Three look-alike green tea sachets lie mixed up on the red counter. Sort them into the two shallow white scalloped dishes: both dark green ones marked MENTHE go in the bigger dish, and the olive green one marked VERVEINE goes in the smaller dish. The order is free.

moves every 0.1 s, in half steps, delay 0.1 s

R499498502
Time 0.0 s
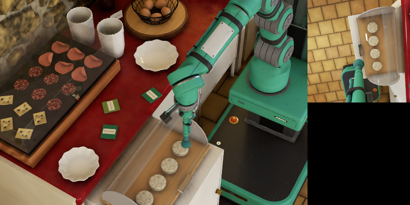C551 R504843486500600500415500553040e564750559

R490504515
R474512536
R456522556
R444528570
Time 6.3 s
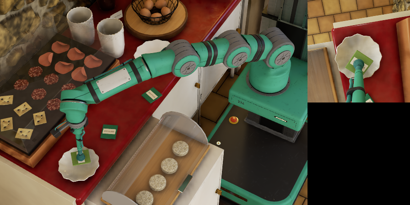C551 R408892508491600496416494553000e502811550

hold
hold
hold
hold
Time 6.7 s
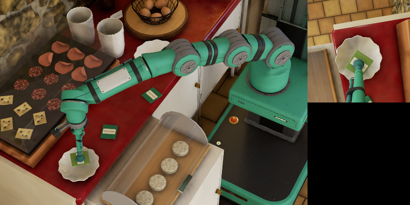C551 R408892507490599495416494553000e503810551

hold
hold
R499498502
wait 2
R502496501
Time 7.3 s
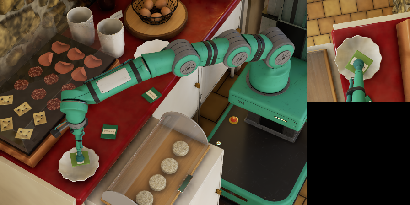C551 R408892507490599495416494553000e503810551

R498504499
R495526493501500503500
R492540489500500504500
R493532492
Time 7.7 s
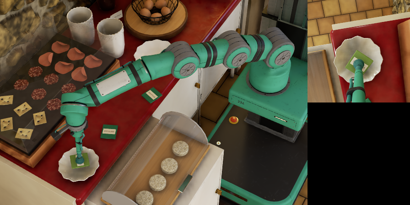C551 R407896506489599495416493553000e502812550

R497520496
R499512497
R500506500500500500530
hold
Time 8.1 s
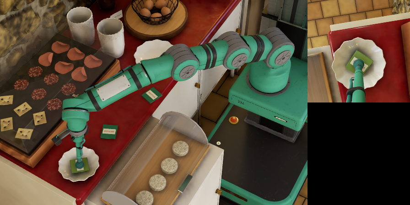C551 R406901505488599495416493553000e502814550

hold
hold
hold
hold
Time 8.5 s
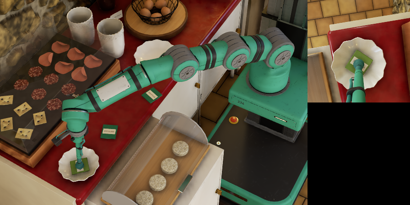C551 R406901505488599495416493553040e502815550

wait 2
R504470502
R507444508
R520434531500500496500
R535444553503500490500
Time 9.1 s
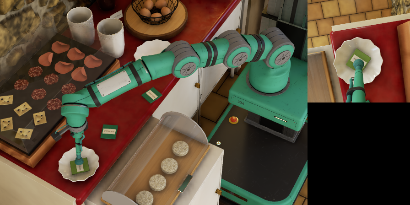C551 R407894507488599495416493553040e503811550

R539458562504500493500
R542476561503498495500
R544488565503500495500
R549494574504500493500
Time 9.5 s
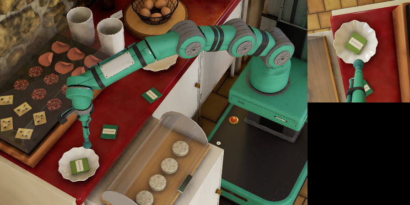C551 R415887520493600497415496553040e508795557

R551500578504500493500
R552510580504500493500
R548520571503500495500
R538532559503500495500
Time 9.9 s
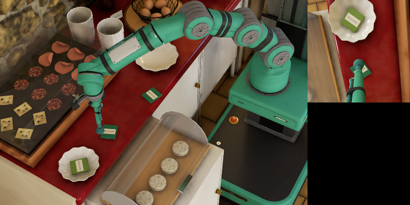C551 R426888537497600498415498553040e514782565

R526530539503500495500
R511516517
hold
hold
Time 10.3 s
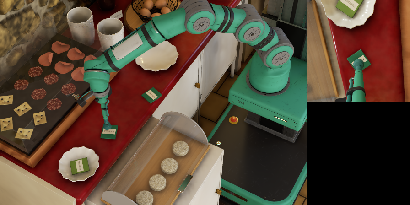C551 R431894544500600500415500553040e516779569

hold
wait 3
R503498499
hold
hold
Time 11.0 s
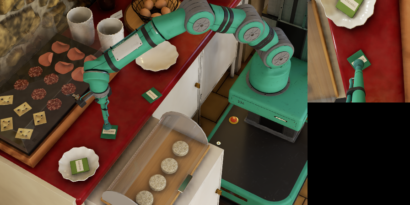C551 R431894544500600500415500553040e516779569

hold
R503520504500500500460
R505540507
R505542507
R502526505
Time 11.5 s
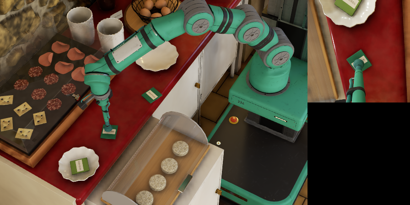C551 R431897544500600500415500553040e515781569

R501518503
R502512501
hold
R500500500
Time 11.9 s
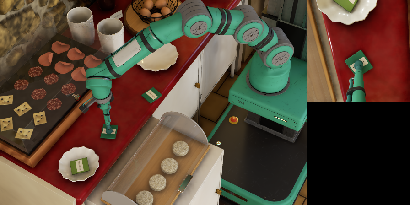C551 R431903545500600500415500553000e514783569

hold
hold
R501472503
R506440510
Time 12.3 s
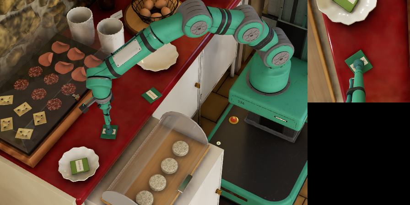C551 R431903545500600500415500553000e514783569

R516424534
R529432564
R538450584
R544472595
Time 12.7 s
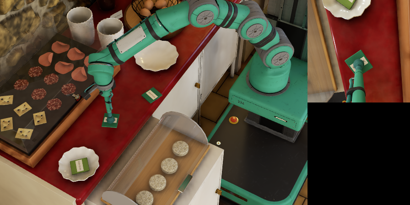C551 R434891550499600500415499553000e521773574

R546490600
R546496600
R546500600
R546500600
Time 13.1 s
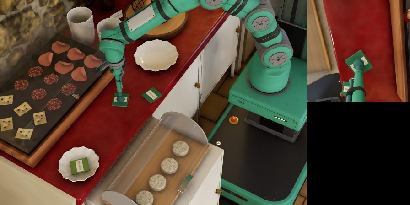C551 R444886574499600499415500553000e530764584

R544498599
R546498600
R546498600
R544498599
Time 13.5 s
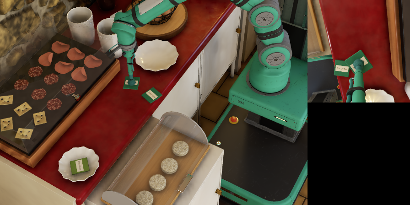C551 R454886596499600499415500553000e537760593

R544500599
R546500600
R546498600
R546498600
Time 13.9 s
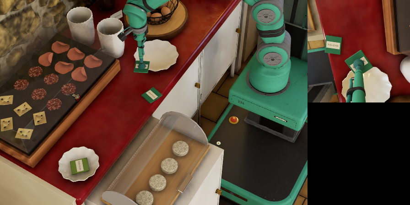C551 R464886618499600499415500553000e543757601

R544504599
R542510595
R537524584
R529530564
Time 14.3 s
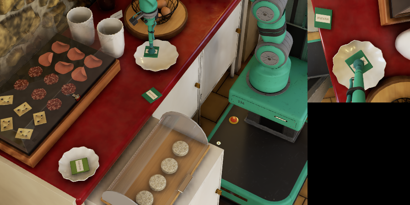C551 R473887637499600499415500553000e547756609

R516520534
R506506510
hold
Re492494502
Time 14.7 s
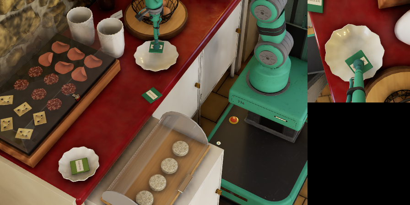C551 R478892649500600500415500553000e547758613

hold
hold
R502520508507500499500
R503540515515500497500
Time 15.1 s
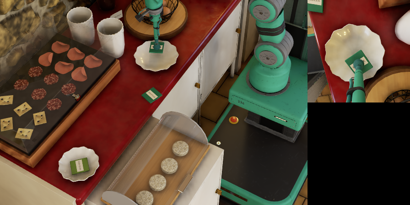C551 R478892649500600500415500553000e546757613

R503538511520500497500
R503524504519500499500
R500514500512500499500
R500510500504500500530
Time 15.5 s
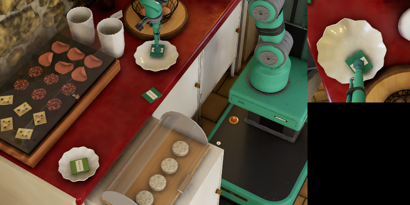C551 R479899651502599512415495553000e543760612

R500504500
hold
hold
hold
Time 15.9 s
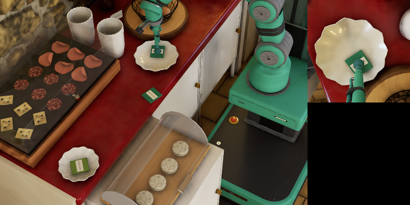C551 R479901651502599514415494553000e542760611

hold
hold
hold
R500470496
R499442488496500500500
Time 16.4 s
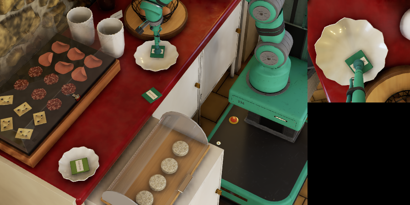C551 R479901651502599514415494553040e542760611

R496434461495500502500
R493446433493500501500
R491460411
R491478404494500499500
